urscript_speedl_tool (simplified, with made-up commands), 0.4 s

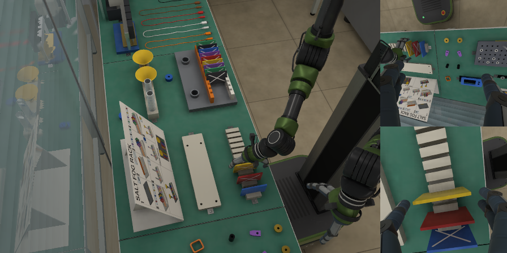R 229 1229 650, -4 98 17, 99 2 11, 118, tips 0 -68 146, 12 67 146, -12 67 147. L 355 928 342, -18 96 22, 5 23 -97, 126, tips 0 75 145, 12 -74 147, -12 -74 147. Base. Camera 1299, 0 83 56, 100 0 0

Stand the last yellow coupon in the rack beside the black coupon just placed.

right: speedl(in_tool([-0.003, 0.000, 0.013, -0.01, 0.01, 0.00]), a=5)
right: rq_move(16)
right: set_thumb([0.000, 0.000, 0.000])
right: set_index([0.000, 0.000, 0.000])
right: set_middle([0.000, 0.000, 0.000])
left: speedl(in_tool([-0.001, 0.000, 0.000, 0.00, 0.00, 0.00]), a=5)
left: rq_move(0)
left: set_thumb([0.000, 0.000, 0.000])
left: set_index([0.000, 0.000, 0.000])
left: set_middle([0.000, 0.000, 0.000])
set_base([0.000, 0.000, 0.000])
